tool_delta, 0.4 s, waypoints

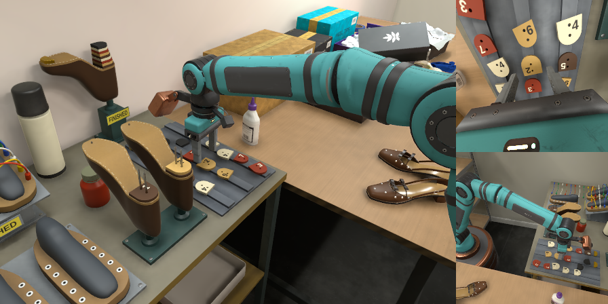R -44 565 807, 0 100 0, -55 0 -84, 59. Base. Camera 622, 2 57 82, 100 -3 0

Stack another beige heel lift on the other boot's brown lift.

R500501529 B500500500
